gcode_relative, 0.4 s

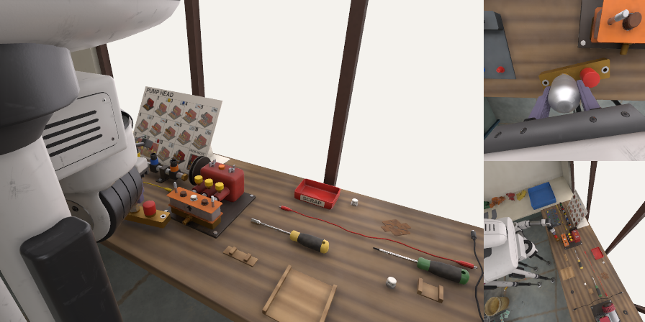R 480 255 99, 0 2 -100, 22 -98 -2, 47. Base. Camera 51 -349 567, 77 44 -47, 49 -87 0

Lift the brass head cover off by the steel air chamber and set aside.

G91 G1 X0.0 Y0.1 Z-24.9 A0.0 B0.0 C0.0 S38.3
